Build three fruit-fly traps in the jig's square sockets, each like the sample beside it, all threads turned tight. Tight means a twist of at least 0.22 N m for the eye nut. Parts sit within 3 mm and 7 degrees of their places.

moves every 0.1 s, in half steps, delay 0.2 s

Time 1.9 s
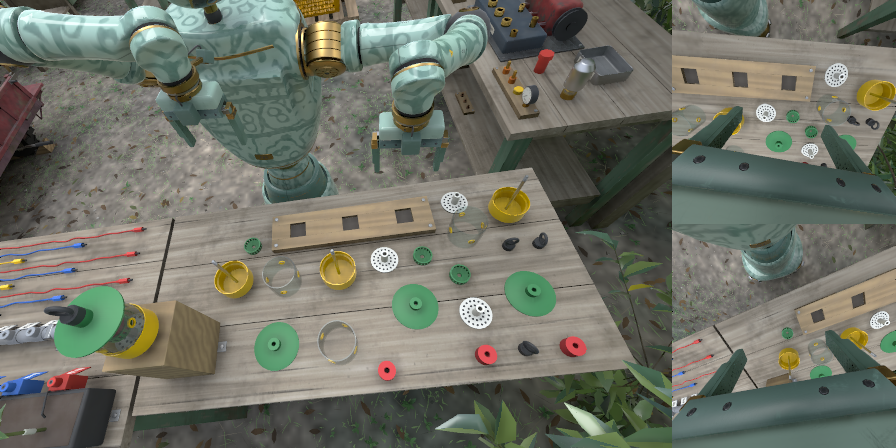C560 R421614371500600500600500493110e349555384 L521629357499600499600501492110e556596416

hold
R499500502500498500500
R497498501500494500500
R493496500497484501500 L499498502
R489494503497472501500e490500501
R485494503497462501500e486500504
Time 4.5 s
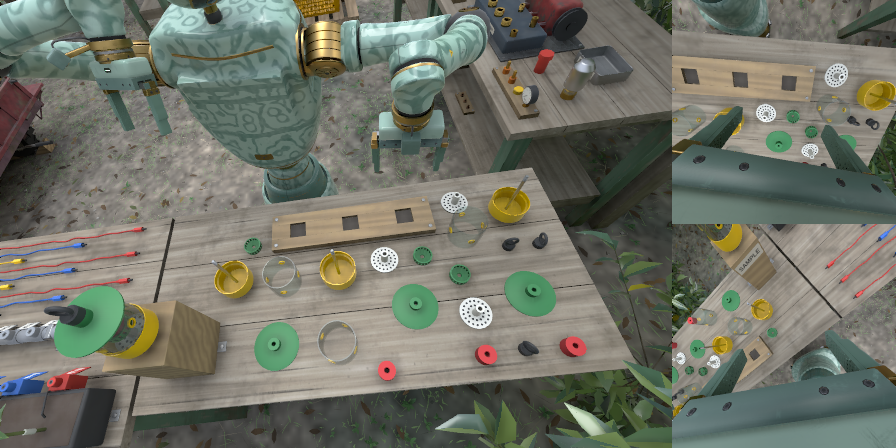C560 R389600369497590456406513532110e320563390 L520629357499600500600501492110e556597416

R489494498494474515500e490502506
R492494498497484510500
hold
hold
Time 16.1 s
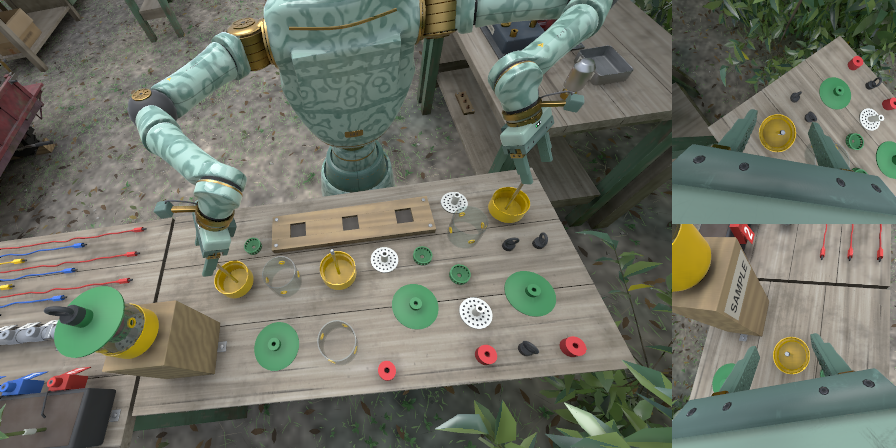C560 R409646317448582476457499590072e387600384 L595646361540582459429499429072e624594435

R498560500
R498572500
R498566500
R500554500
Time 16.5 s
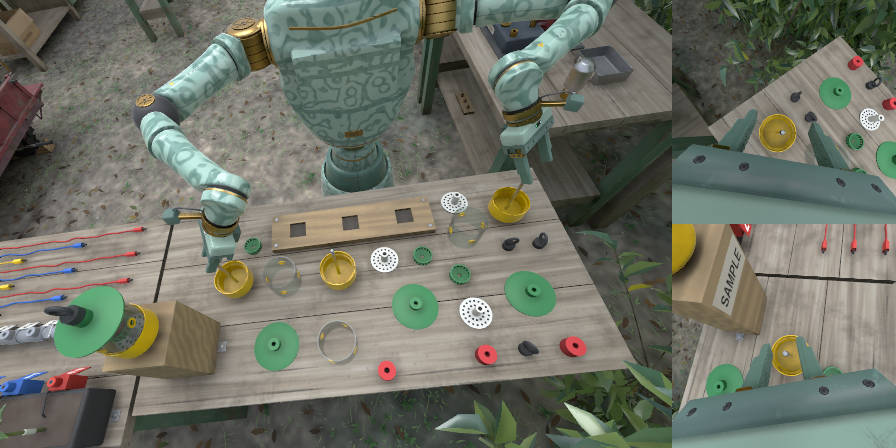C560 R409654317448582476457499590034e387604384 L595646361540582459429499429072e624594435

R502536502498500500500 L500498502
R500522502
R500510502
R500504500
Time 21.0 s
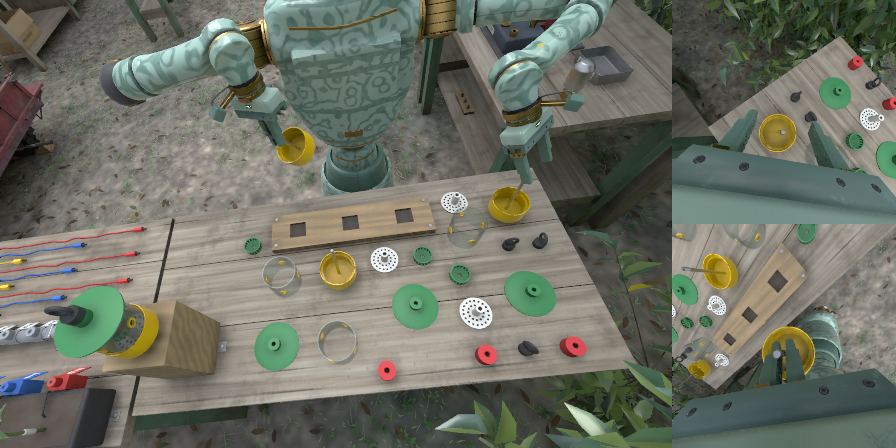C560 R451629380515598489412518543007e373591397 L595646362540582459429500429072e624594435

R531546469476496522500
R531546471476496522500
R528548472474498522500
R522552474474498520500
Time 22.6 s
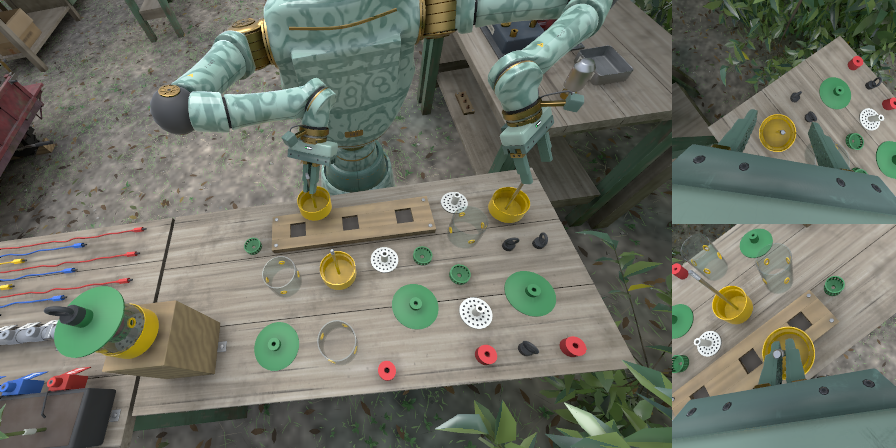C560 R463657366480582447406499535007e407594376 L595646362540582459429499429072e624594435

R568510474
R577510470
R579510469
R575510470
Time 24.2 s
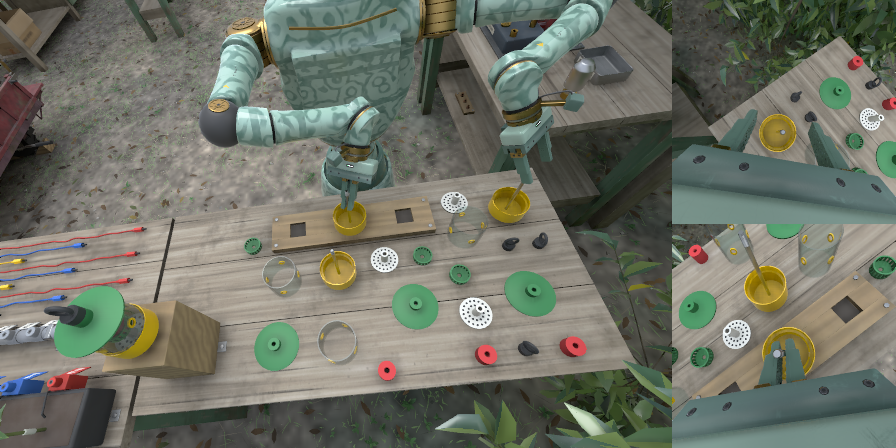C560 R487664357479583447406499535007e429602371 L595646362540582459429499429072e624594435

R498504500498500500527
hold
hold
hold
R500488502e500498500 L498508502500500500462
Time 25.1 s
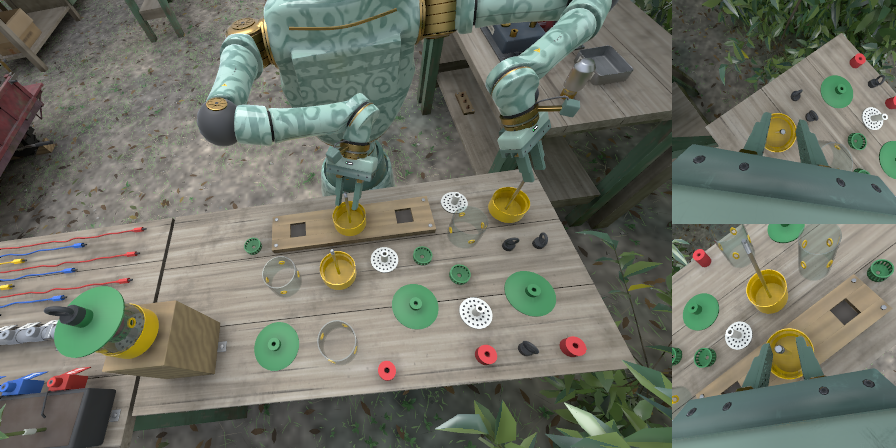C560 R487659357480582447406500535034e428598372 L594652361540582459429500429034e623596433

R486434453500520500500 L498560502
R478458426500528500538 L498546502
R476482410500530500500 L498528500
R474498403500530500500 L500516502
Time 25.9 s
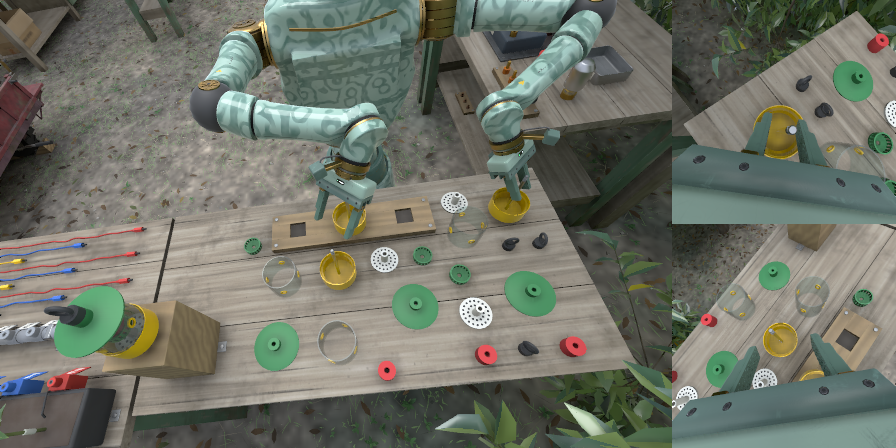C560 R480645329463582456422499563072e429592372 L594667361540582459429499429034e623601431

R490502471498508500500
R495504486498504500500 L498488502500502502500
R498504496 L498468502500506502500
R500502500 L492446501500512504500
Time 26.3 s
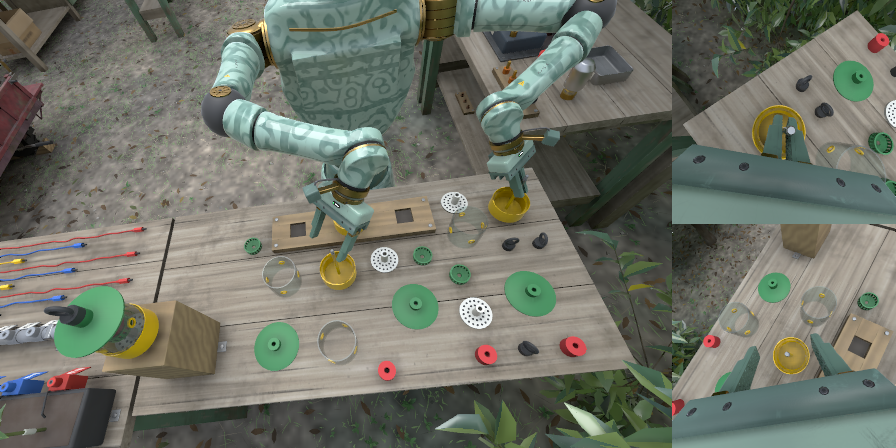C560 R477646320460582460429499570072e433595372 L594667361540582459429499429007e623602431

L482430500501518508500
R500500502 L468418499503526510500
L452416500505530512500e503474514
Re500506500 L436418501505532514500e496466504
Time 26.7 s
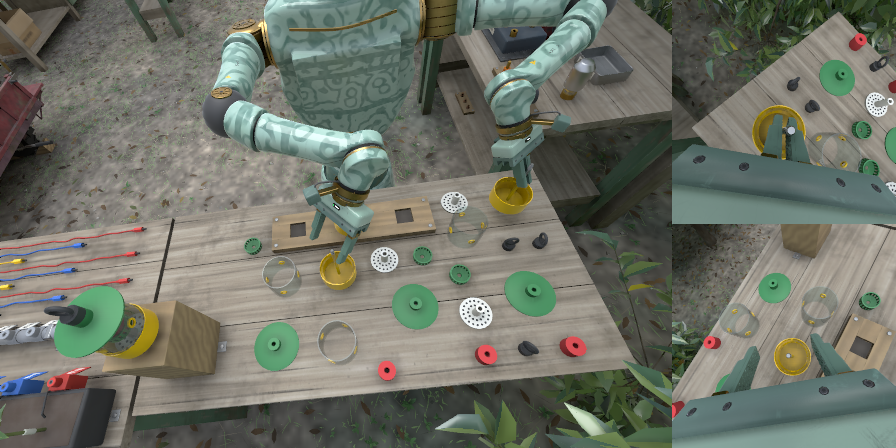C560 R477646319459582460429499570072e434596372 L591655361531584456422496437007e624599435

L424422501505534514500
L415430503507534515500
L411434502507534515500
L409436504507532513500
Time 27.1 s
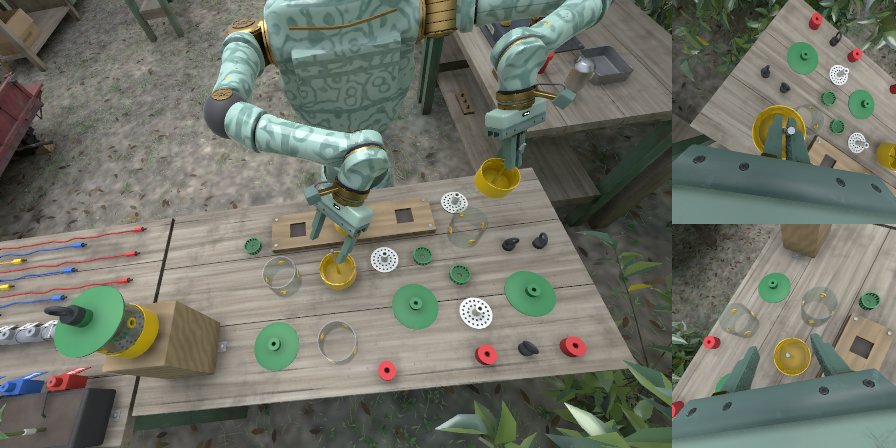C560 R477647319459582459429499570072e434597372 L575637362509589455409489460007e623591435

L409436504509532513500
L409436504509532513500
L411438506509532513500e469458465
L411436506511532513500
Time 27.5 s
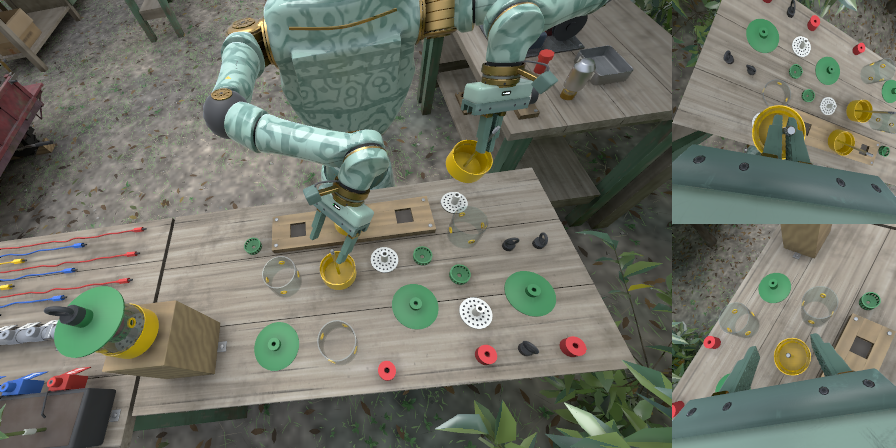C560 R477647319459582459429500570072e434597372 L559625363493591460404483479007e620586430

L411436506511532513500
L409436508511532511500
L413436509511532511500
L423442507511528509500
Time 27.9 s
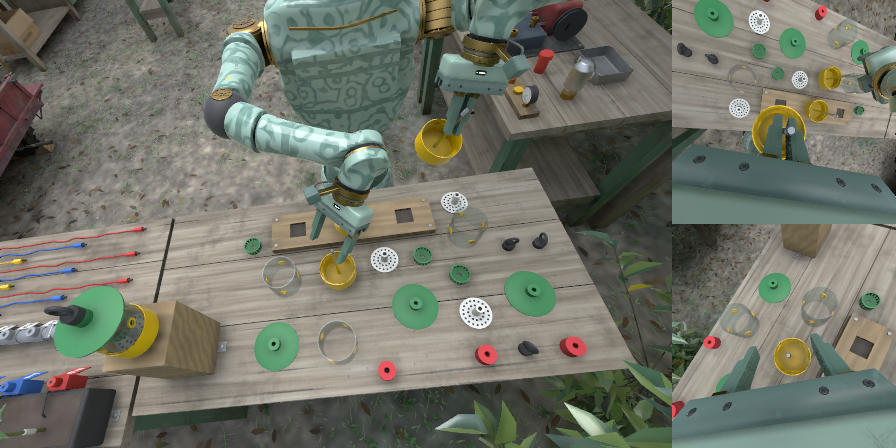C560 R477647319459582459429500570072e434597372 L540611364476593471403476501007e612577421

L441458507509520507500
L461472505506512504500e473482484
L478482504504508504500e485488493
L490490503
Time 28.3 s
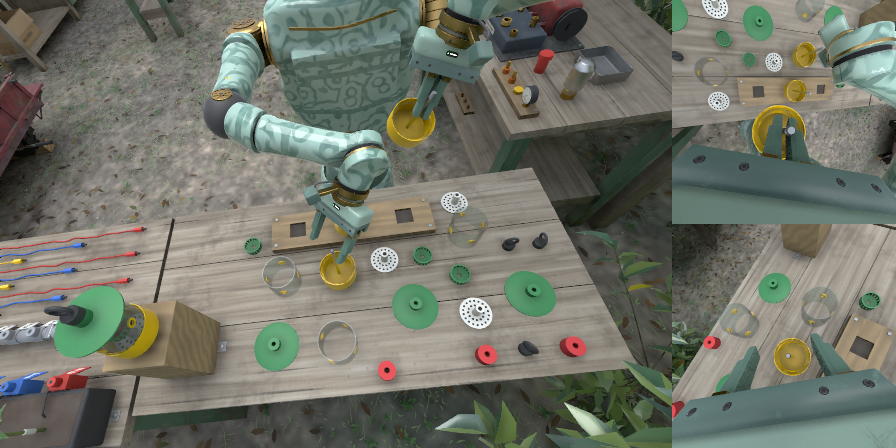C560 R477647319459582459429500570072e434597372 L525601365467593483406470517007e602571413

L496496502
L498496500
hold
hold
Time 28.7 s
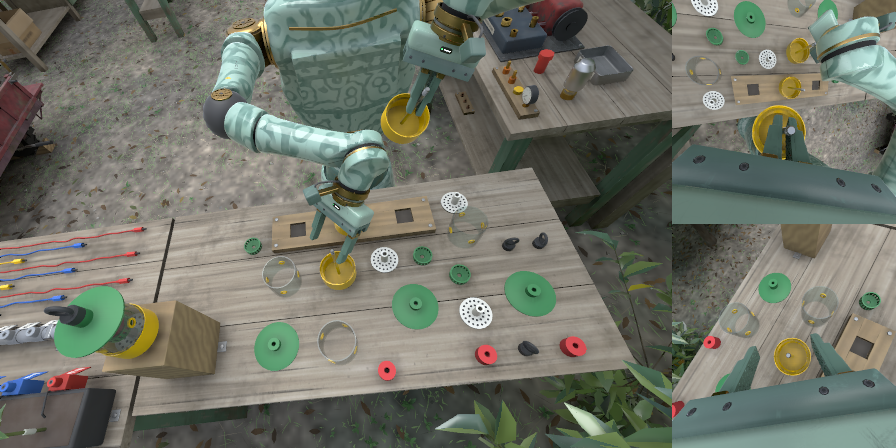C560 R477647319459582459429500570072e434597372 L523599366465593485407468519007e600569412

L500500502500502500500
hold
hold
R500518502500500500462 L488514505494500497500
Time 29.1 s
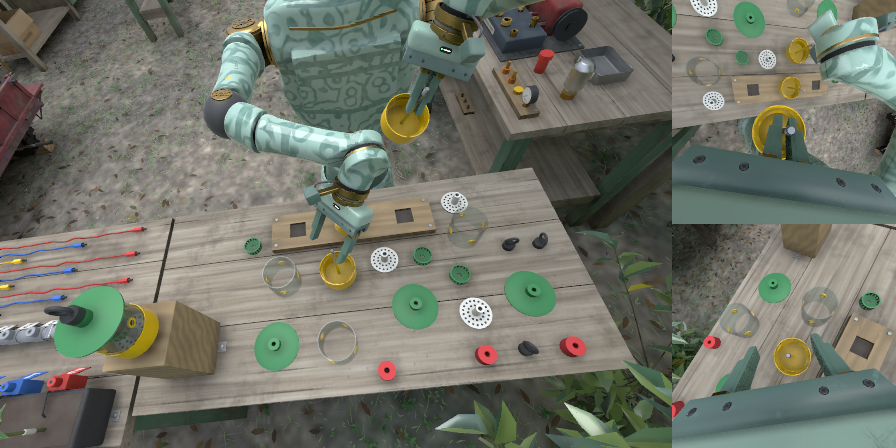C560 R477647319459582459429500570072e433597372 L523599366465593485407468519007e600569412

R500540502 L475534508488502495500
R498562502 L465554509483502490500
R500572502 L459564509481502488500
R500568502 L453570512479504488500
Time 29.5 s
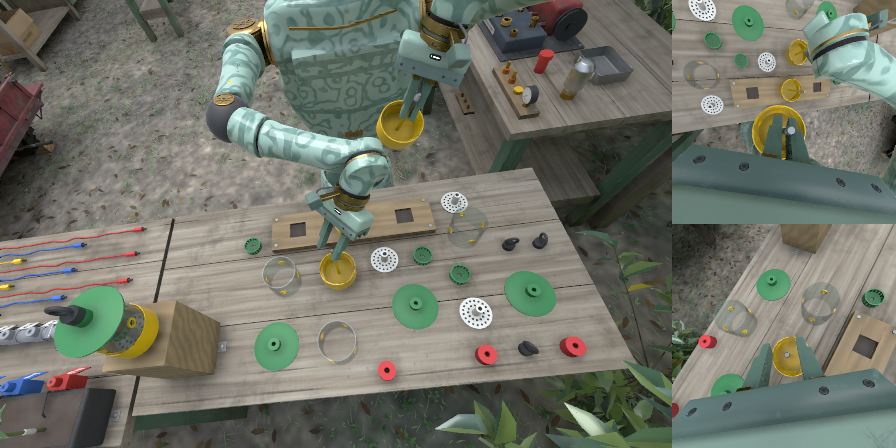C560 R477652320459582460429499570034e434599371 L520604366468593480406472522007e599570411

R500554502 L453570512477504490500e468498475
R500536502 L455570512477502490500
R500520502 L455568512477500490500
R500510500 L459572511479500492500
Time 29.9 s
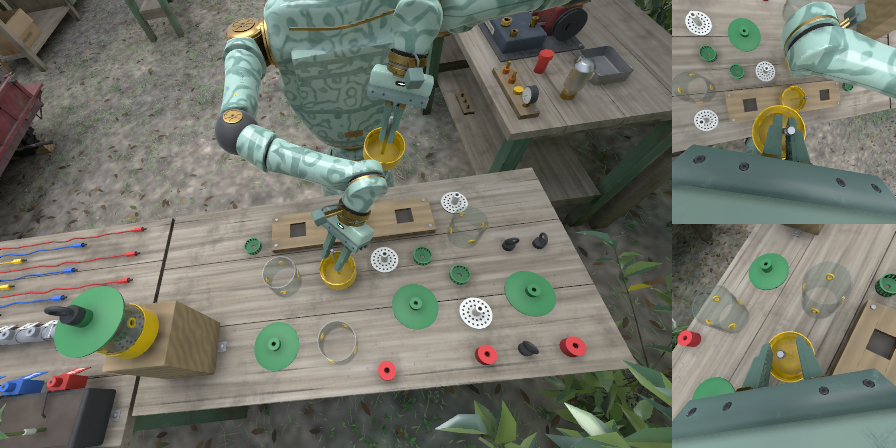C560 R477666320459582460429499570034e434608371 L510620368475590465405484527007e594571406

R500504500500500498466 L465574509479500492500
L475566506481500492500
R498498502500500500500 L486554505484500495500
L494538501490500497500
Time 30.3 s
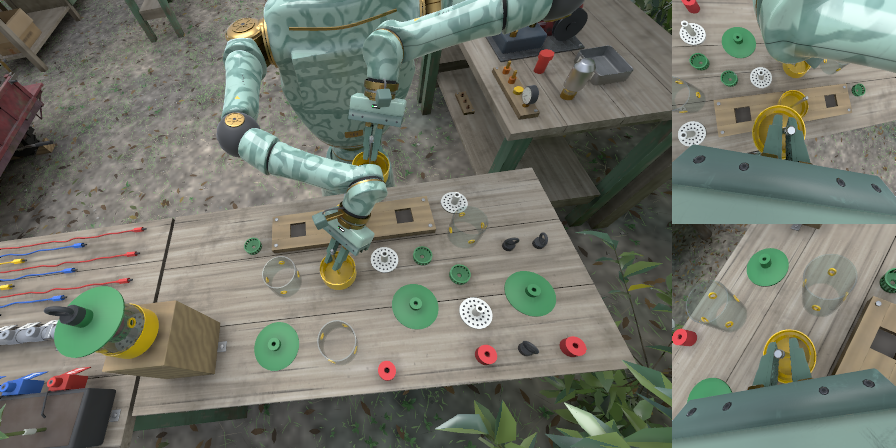C560 R477668320460582460429500570007e434610371 L502635369481585451404495528007e584571398

R500494500 L498522502494500497500
R502478500500498498500 L500510502
R502458504500494496500 L502506502
R499440510503486492500
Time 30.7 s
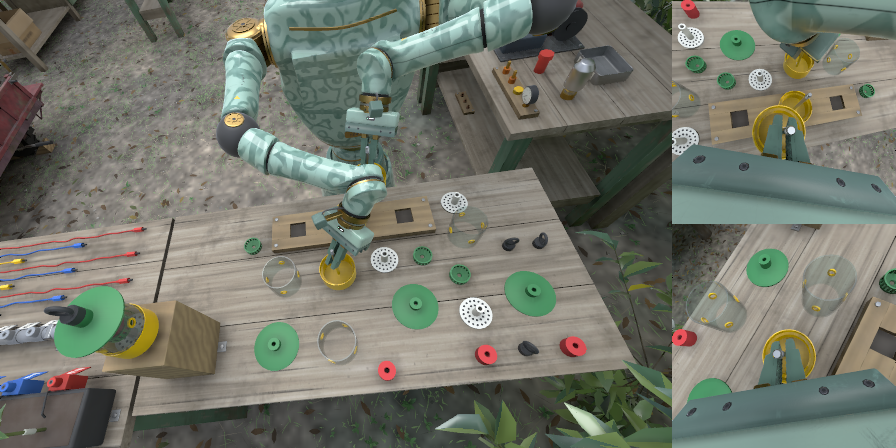C560 R477667319460582460429500570007e434610371 L500642369483582445404499528007e578574394

R497428516503478488500
R490424525505474484500
R483426535505472484500 L498498502
R480430546505472484500
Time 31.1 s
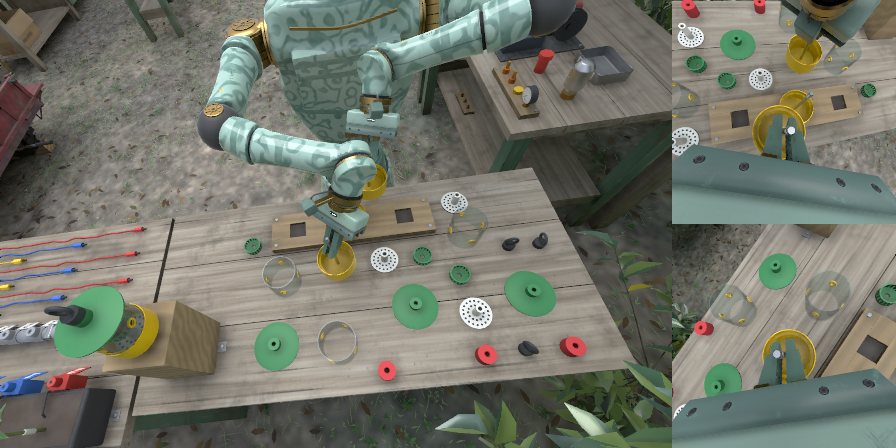C560 R477654322471585457421504561007e427604371 L501643369483582445404499528007e578575393

R475436552507474485500
R473442558509474485500
R471446562509474485500
R470446564509474485500
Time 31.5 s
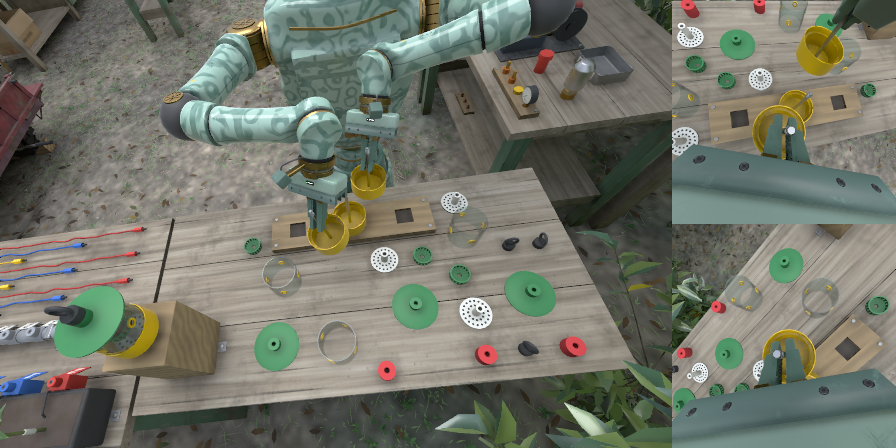C560 R472640331490590457411511544007e410597374 L501643369483582445404499528007e577575393

R468446566509474485500
R470448566511474485500
R468446566511474485500
R468446566513474485500
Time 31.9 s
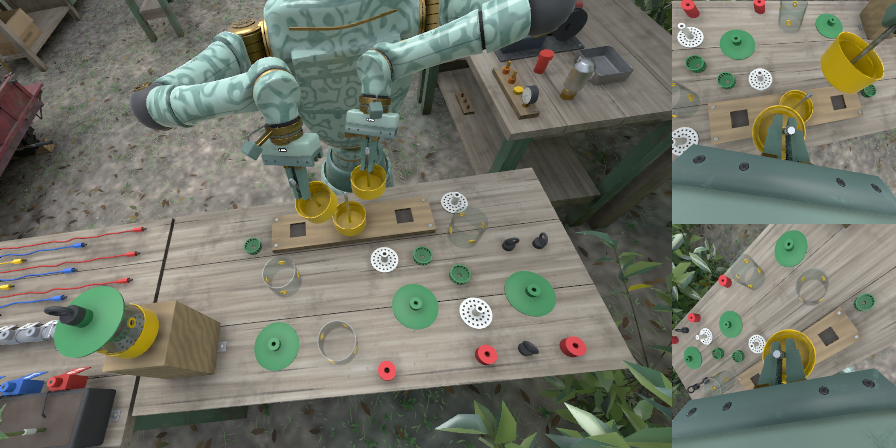C560 R466629345508592462406520527007e394594381 L501643369483582445404499528007e577575393

R470448566513474487500
R470446568513474487500
R470448566513476487500
R473456554511480489500
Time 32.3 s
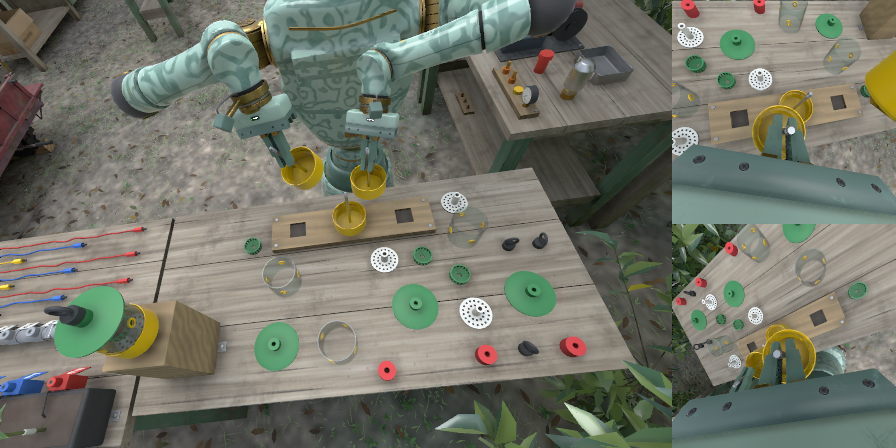C560 R459616360526593475405529509007e379592391 L501643369483582445404499528007e577575393

R480466540509486493500
R488478527506490495500
R495486516504494496500
R497494508
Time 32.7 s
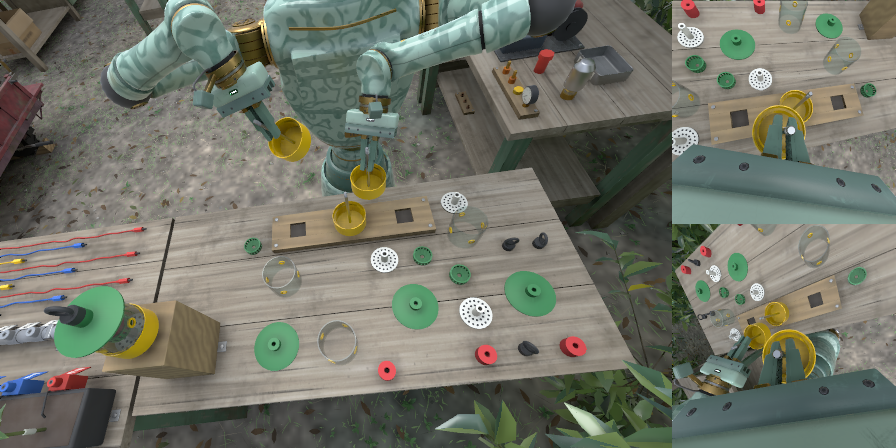C560 R454609369534593484406534500007e373591397 L501643370483582445404499528007e577575393

R498496504
hold
hold
hold
R502510504498504502500 L523506492
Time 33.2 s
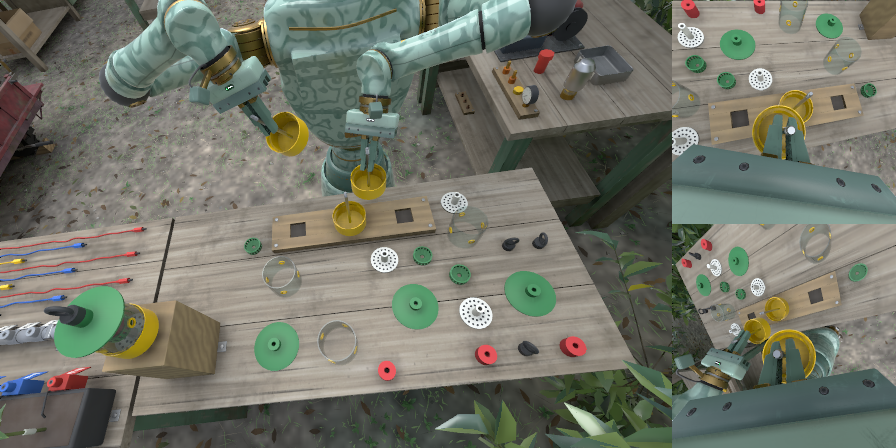C560 R453608370535593485406535499007e373591398 L501643369483582445404499528007e577575393

R506520504496510504500 L546514480498500500500
R510532505493516507500 L563520473
R510540505491520511500 L569522470
R508544505489524513500 L569528470500498500500
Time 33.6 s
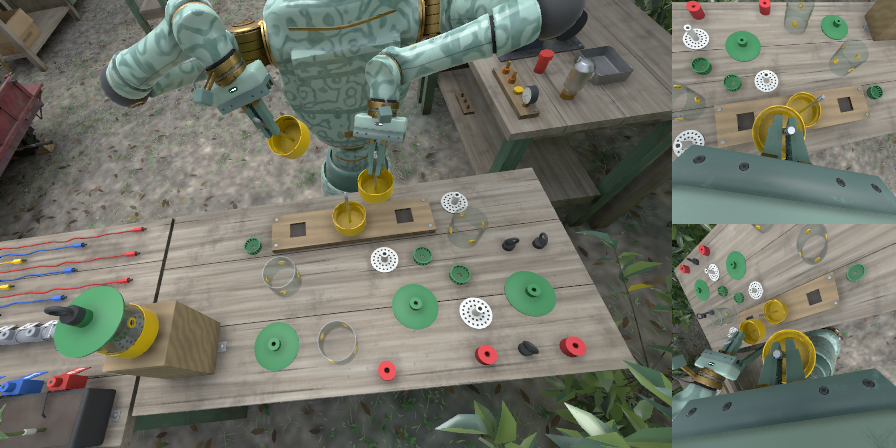C560 R454613370531593480405532505007e373591398 L508646366483581445404500528007e586579396

R507544507489524513500 L563536471
R507546507489526513500 L550552478
R507548507491526513500 L535560485
R507548507491526513500 L519544494500500498500
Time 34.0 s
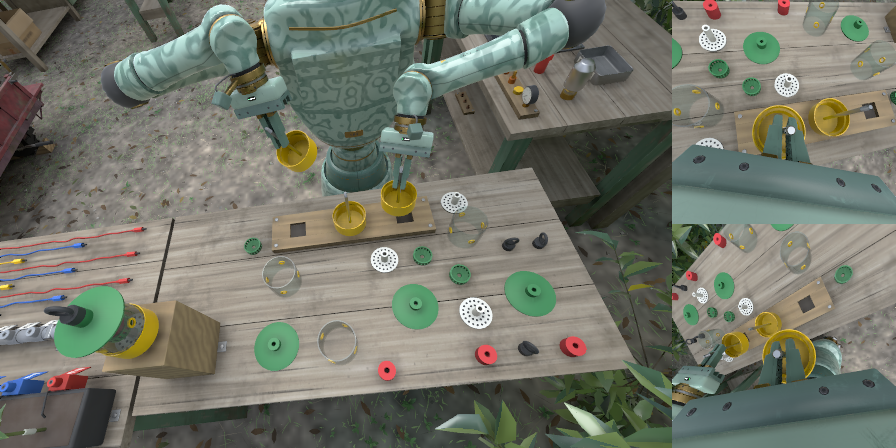C560 R456621371519593469405525517007e375590395 L520652360483581444404499528007e597586400

R507546509493526513500 L504520498
R505544510493526515500 L498508502
R505544508493526515500 L500508502
R507546509493526515500 L502510500
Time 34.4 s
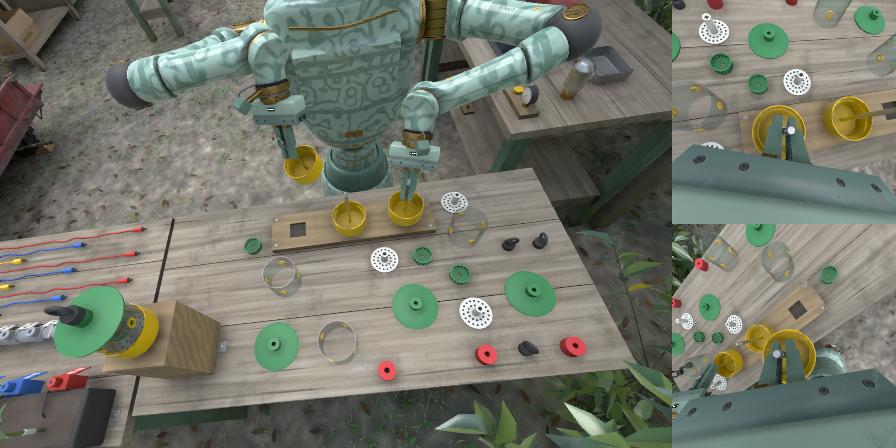C560 R457633373500592460408515537007e385586388 L523661358484582445404500528007e600594400

R507546509493528513500 L500510500
R505546510495528514500 L500510502
R503546508495528516500 L500514502
R501546506497528516500
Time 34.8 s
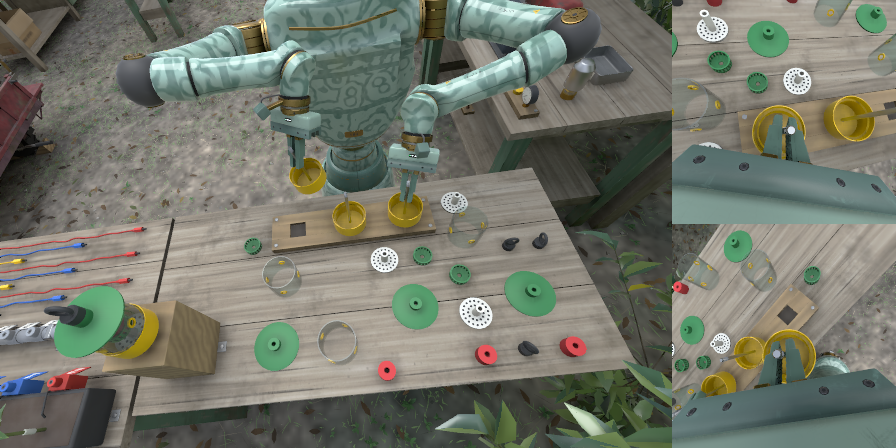C560 R458642374483589457415509552007e396582383 L523662358484581444404500527007e600595400

R499544506497526516500
R497538508497522512500e561504485
R497528506497518510500e545510488
R500518504497512506500e527504492
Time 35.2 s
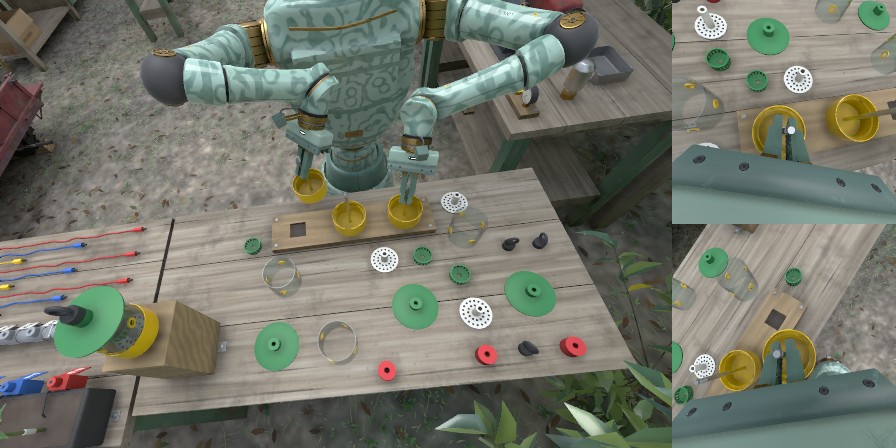C560 R458653375463584460428501569007e415579378 L523664358484582444404500528007e600596400

R500512502500506504500
R500506502
R500504502500502500500
hold
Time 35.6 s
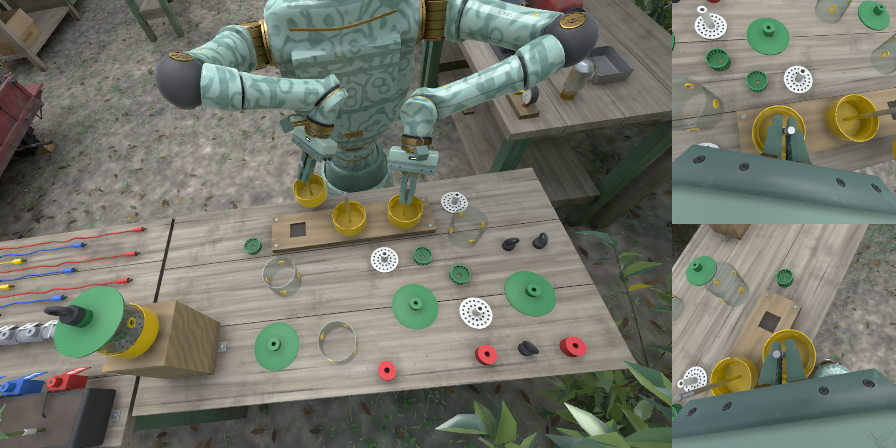C560 R458656376458582462432499573007e419580377 L523664358484582445404500528007e600596400

L502500502
hold
hold
L500500502500500500527
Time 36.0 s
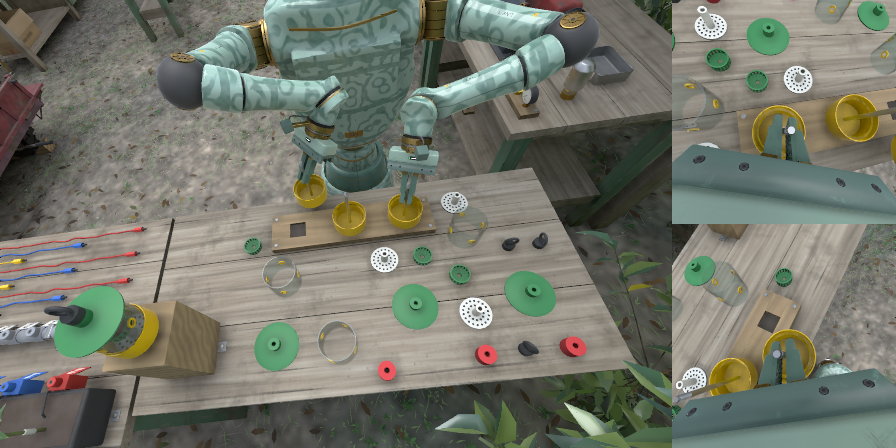C560 R458657376458582462432499574007e419580376 L524664358484582444404500528007e600596400

hold
hold
hold
R498498498 L500494500
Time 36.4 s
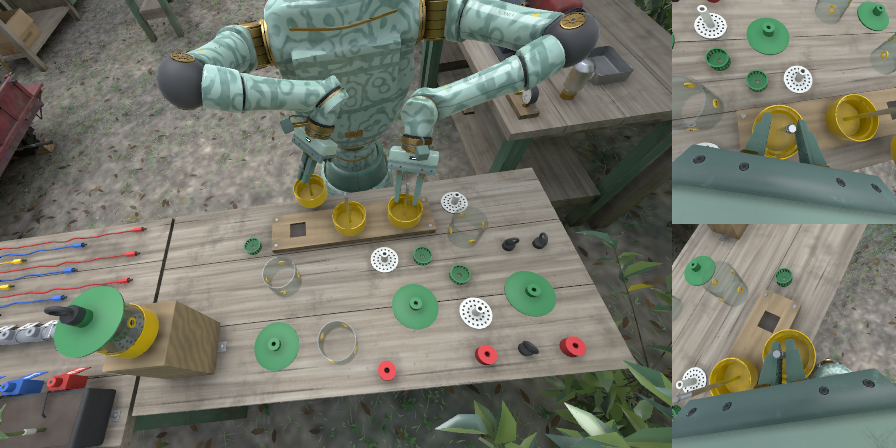C560 R458657376458582462432499574007e419580376 L524664358484582444404499527034e600596400

R490502479 L500478500
R480506456 L500456500
R469510437 L500434500
R464510427 L496422498500498498500
R462510423e443548505 L486442477504490498500
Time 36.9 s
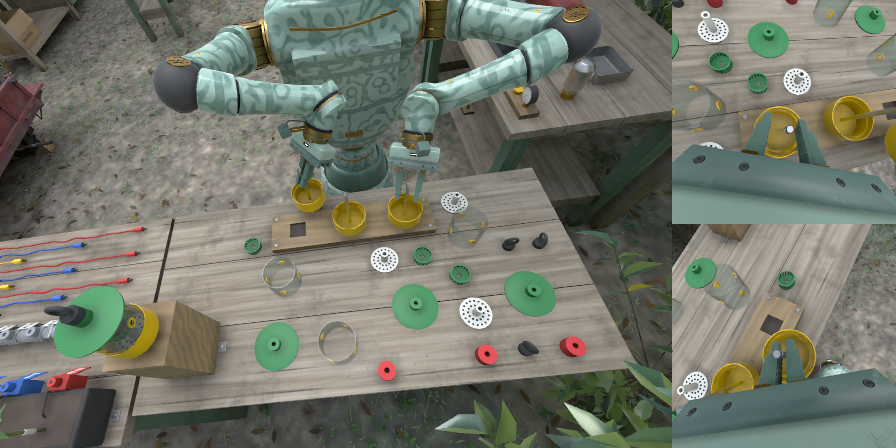C560 R456658371458582462432499574007e415582376 L524659358484581444404499528034e600593401

R464510427 L476474454506484499500
R476512454498498500500 L467510437506480499500
R491508483 L466532433506480499504
R502506500 L465542435506480501500
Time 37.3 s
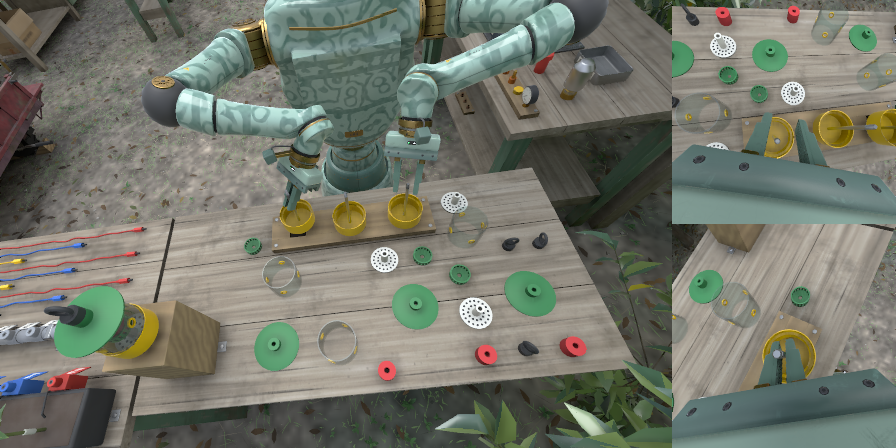C560 R449660355458583463432499574007e403591377 L521648353488583446402500522034e595584400

R502508502 L465544435506478501500
R500510500 L467552439506478501500
R500510500 L471556445504480500500
R500510502 L481558460504484500500
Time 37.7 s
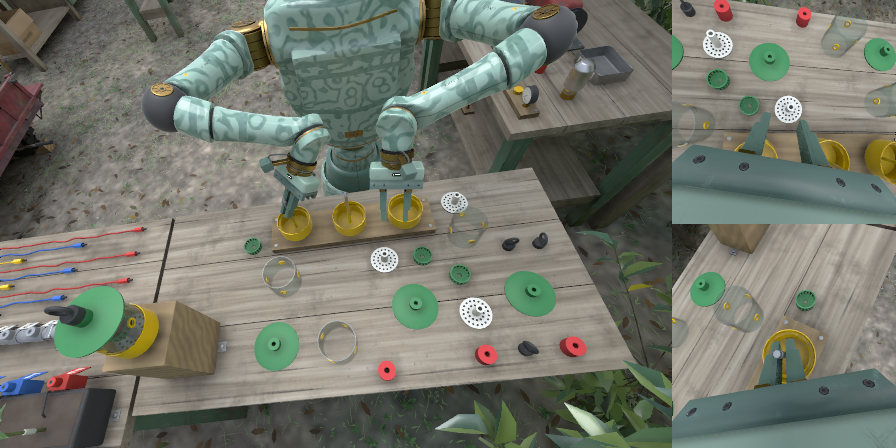C560 R448662353458582461432500573007e402594377 L514656339496586449400499506038e581588390

R500514502 L490554477504486500500
R500508502 L495540490502490500500
L498524498
L500512500
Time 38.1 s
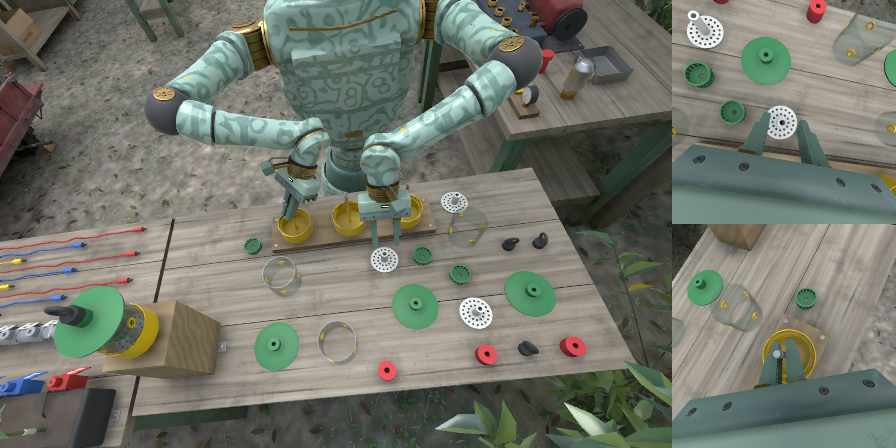C560 R448665353458582461432500573007e402596377 L509669330503588453400499492038e569597384

L500506500500500500500
L500502502
L500500502
hold
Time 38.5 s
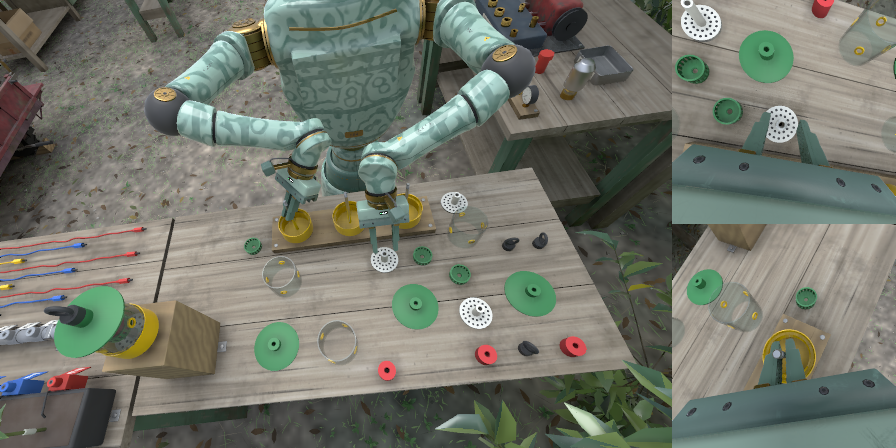C560 R448665353458582461432500573007e402596377 L509671329504588453400499491038e568599384

hold
R500500502500500500527
hold
hold
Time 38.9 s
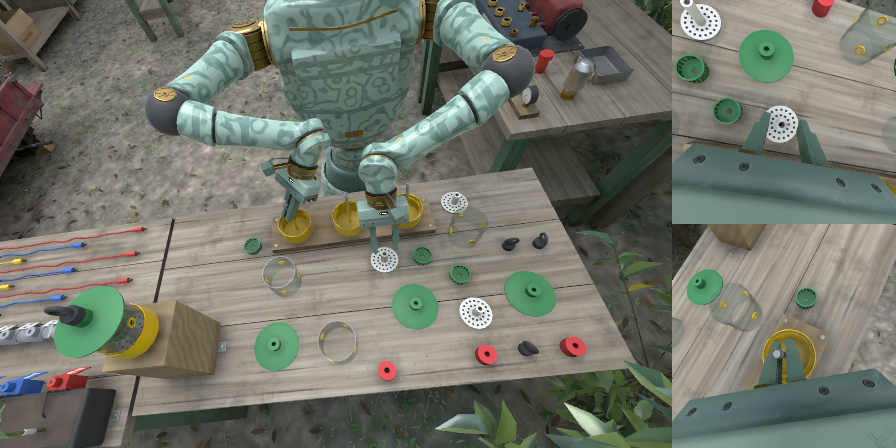C560 R448665353458582461432500573019e402596377 L509672330504588453400499491038e568599384

hold
R500488500 L500508502
R500468500 L500526502e492510497
R502442502 L500538502
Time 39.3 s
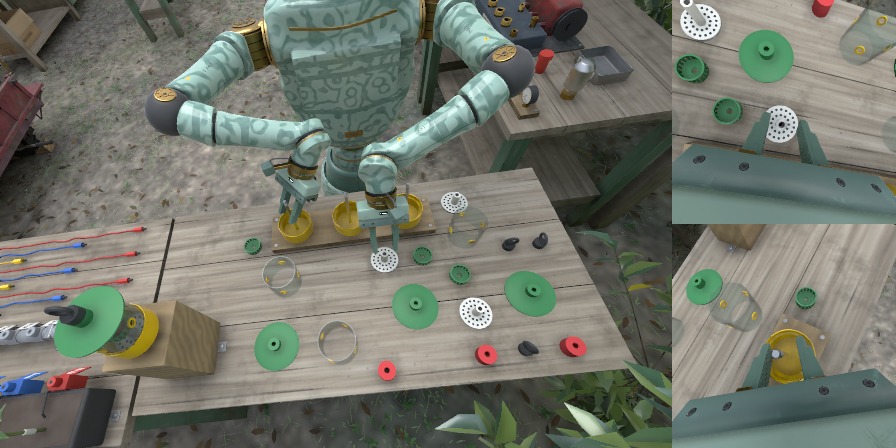C560 R448665353458582461432500573034e402596377 L509672329504588453400499491038e568599384

R502424502 L500542502
R499414508502500498500 L500536502
R498410518504500496500 L500526500
R497440538506500495500 L500516500
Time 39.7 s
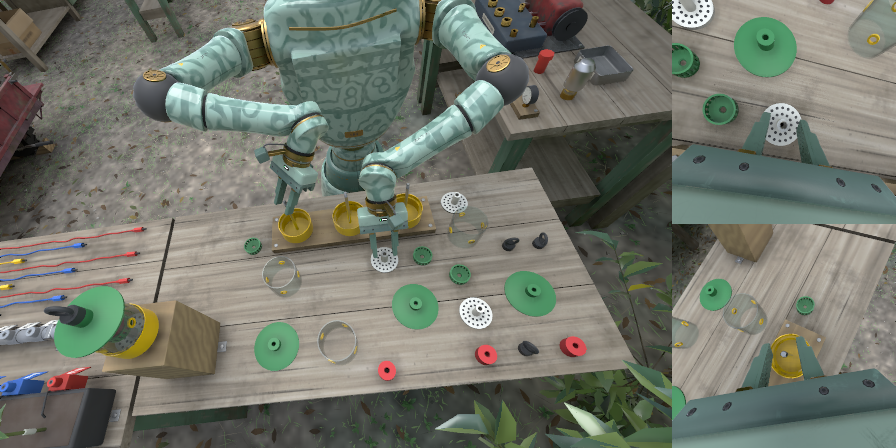C560 R448652353458582461432500573034e401588379 L509680330504588453400499491038e567602383

R497496562506502495500 L500506502
R496546566506502495500e492522495 L500502502500500500476
R495576554506500495500e493546485
R497584534504500494500e493556483 L500500500
